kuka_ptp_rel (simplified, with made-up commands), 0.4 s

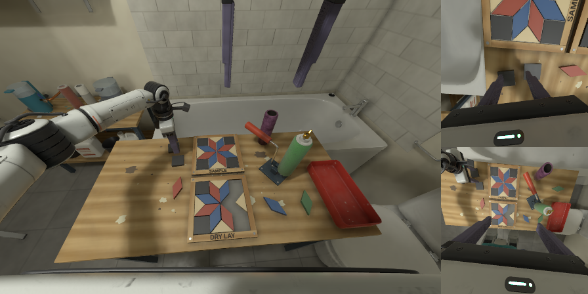R joints 136 19 -107 81 -48 98 -122, 432 -84 430, 0 0 -100, 0 -100 0, 128. L joints 75 24 -83 57 -101 83 -40, 589 206 51, -1 0 -100, -96 -29 1, 62. Torso joints 379. Base. Head 0 50. Camera 147 0 563, 64 0 -77, 0 -100 0

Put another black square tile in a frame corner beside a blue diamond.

L: PTP_REL {A1 -0.20, A2 -2.23, A3 0.01, A4 -8.63, A5 0.32, A6 -1.69, A7 -8.46}
